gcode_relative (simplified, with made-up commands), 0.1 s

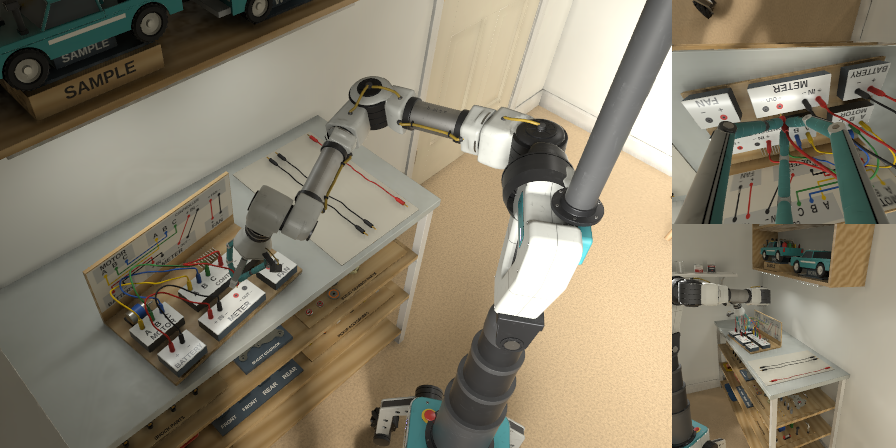R 635 -40 920, 32 -5 -95, 88 40 27, 7, tips 0 -8 199, 8 5 199, -10 6 199. Base. Camera 284 821 2107, 9 -67 -73, -98 -19 4

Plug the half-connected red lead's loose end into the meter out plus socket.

G91 G1 X0.9 Y-0.7 Z-4.4 A0.0 B0.0 C0.0 S0.0
